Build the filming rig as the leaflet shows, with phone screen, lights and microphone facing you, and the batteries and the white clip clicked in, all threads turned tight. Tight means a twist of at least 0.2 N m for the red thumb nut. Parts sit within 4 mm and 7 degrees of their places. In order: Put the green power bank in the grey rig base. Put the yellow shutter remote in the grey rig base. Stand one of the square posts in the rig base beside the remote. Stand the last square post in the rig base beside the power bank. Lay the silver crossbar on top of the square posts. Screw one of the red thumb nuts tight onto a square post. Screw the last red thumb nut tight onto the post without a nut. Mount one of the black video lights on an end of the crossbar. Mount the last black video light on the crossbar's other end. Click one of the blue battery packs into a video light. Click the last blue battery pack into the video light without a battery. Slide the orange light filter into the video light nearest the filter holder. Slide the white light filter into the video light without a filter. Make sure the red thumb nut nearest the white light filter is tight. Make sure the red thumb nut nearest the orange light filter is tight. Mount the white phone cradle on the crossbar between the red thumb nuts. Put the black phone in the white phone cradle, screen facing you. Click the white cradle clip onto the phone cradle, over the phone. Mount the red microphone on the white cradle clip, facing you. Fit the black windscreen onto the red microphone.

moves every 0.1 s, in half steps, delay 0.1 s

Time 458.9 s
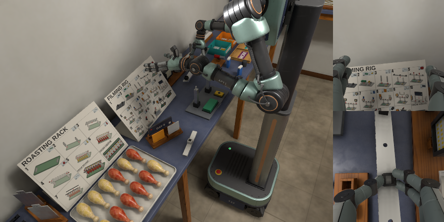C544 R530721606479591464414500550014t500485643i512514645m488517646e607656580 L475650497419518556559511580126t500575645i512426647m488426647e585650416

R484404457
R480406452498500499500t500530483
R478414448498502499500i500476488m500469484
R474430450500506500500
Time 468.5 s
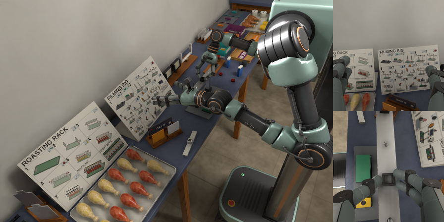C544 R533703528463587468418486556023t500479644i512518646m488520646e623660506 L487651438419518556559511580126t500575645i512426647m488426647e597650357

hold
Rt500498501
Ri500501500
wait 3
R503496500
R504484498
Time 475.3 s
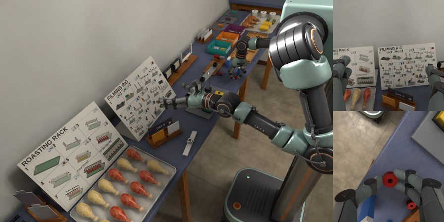C544 R589731558491600502401491493016t500484645i512517646m488517646e661654515 L495651434419518556559511580126t500575645i512426647m488426647e605650352

hold
Ri500486495
hold
R491496499
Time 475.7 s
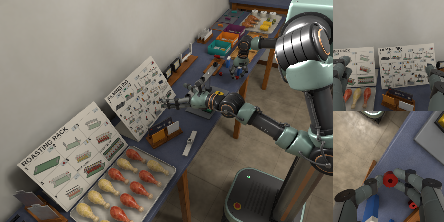C544 R590730557491600502401491493016t500484645i512517646m488517646e661654515 L496650433419518556559511580126t500575645i512426647m488426647e606650352

R477478491499498504500
R461458479500490510500
R449442469504476512500
R439434464503464510500
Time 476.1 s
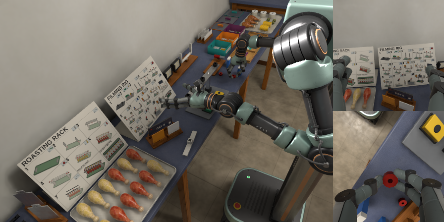C544 R582723554485599502402486485016t500484645i512517646m488517646e659654514 L496650433419518556559511580126t500575645i512426647m488426647e606650352

R430430468504454501500
R422430475506452492500
R419432479504454488500
R418432481501456488500
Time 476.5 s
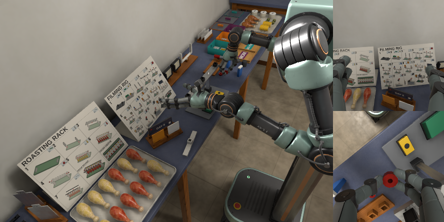C544 R567708548488599500413489453016t500484645i512517646m488517646e643658510 L496651433419518556558511580126t500575645i512426647m488426647e606650352

R417434483501456488500
R418438484503458490500 L504498498
R427446485501460491500
R438454488500462493500
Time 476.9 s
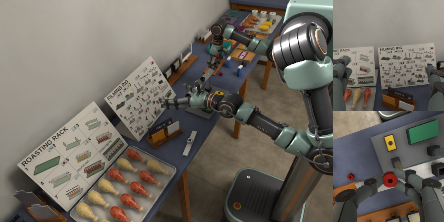C544 R549695545496600498431496428016t500484645i512517646m488517646e618657507 L496651433419518556558511580126t500575645i512426647m488426647e606650352

R459470493501470496500
R478484497500478497500
hold
R501498498
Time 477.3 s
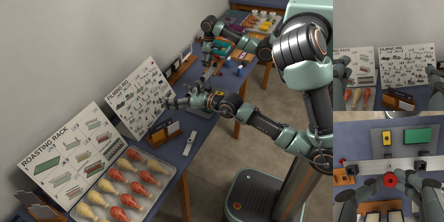C544 R543691544500600497444498417016t500484645i512517646m488517646e609654506 L496651433419518556559511580126t500575645i512426647m488426647e606650352

hold
hold
R503518500500500503500
R506538499
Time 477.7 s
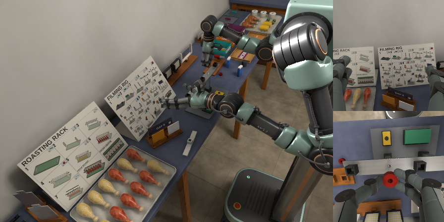C544 R543693544499600498444497417016t500484645i512517646m488517646e610654506 L496651433419518556559511580126t500575645i512426647m488426647e606650352

R507542497500500503500
R504532498
R504516498
R504506498
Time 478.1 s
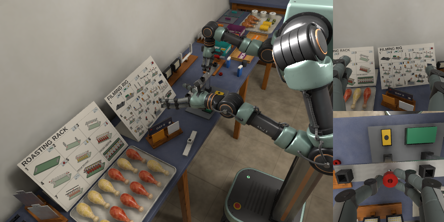C544 R543700543498600498444497417016t500484645i512517646m488517646e612655505 L496651433419518556559511580126t500575645i512426647m488426647e606650352

hold
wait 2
R501500498
R501502498
R501506498
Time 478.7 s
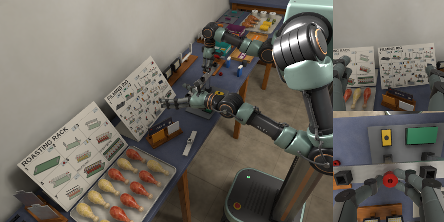C544 R543701543498600498444497417016t500484645i512517646m488517646e612655504 L496651433419518556559511580126t500575645i512426647m488426647e606650352

R503508500
R503508500
R501508498
R501508498
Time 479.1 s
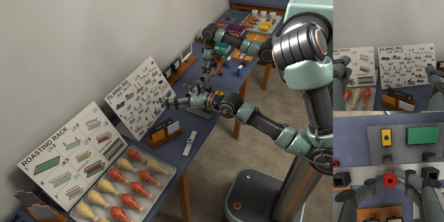C544 R543703543498600498444497417016t500484645i512517646m488517646e612655504 L496651433419518556559511580126t500575645i512426647m488426647e606650352

R501508498
R503508500
R503498500
hold
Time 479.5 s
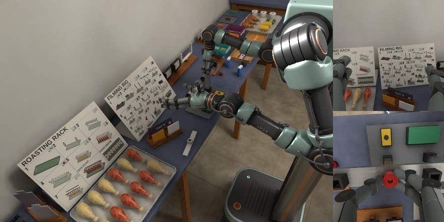C544 R543704543497600498444497417015t500484645i512517646m488517646e613655504 L496651433419518556559511580126t500575645i512426647m488426647e606650352

hold
hold
hold
hold
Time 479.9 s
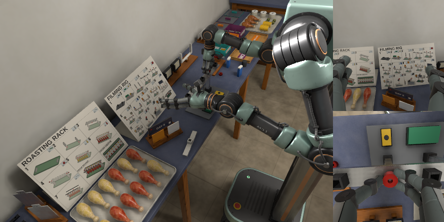C544 R543704543498600498444497417015t500484645i512517646m488517646e613656504 L496651433419518556559511580126t500575645i512426647m488426647e606650352

R501498498502500497500t500518492i500485494m500485494
R500498497503508495500t500520491i500484493m500483493
R500500497502546497500i500483493
R502500497501586498500
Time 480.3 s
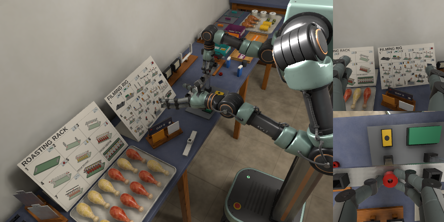C544 R543704543500600499439499420015t500484645i512516646m488516646e611655503 L496651433419518556559511580126t500575645i512426647m488426647e606650352

R505500496501604498500i500484494
R504500498500608500500
R502500497500608500500
R502500497500610500500
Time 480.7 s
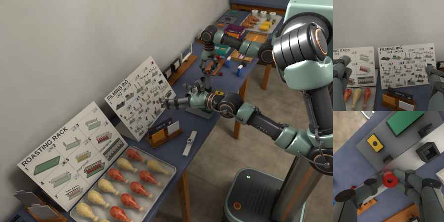C544 R544704543500600500401500484015t500484645i512516646m488516646e611655503 L496651433419518556559511580126t500575645i512426647m488426647e606650352

R502498497500610500500
R502500497500610500500
R501500498498608499500
R501498498498610499500
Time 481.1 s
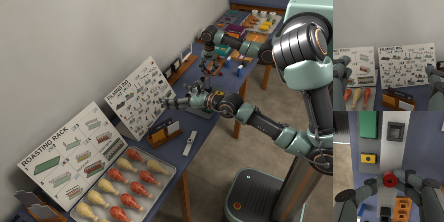C544 R543704542500600500420500560015t500484645i512516646m488516646e611655502 L496651433419518556559511580126t500575645i512426647m488426647e606650352

R501500498500608500500
R500500497500608500500
R501500496500608500500
R501500498500608500500
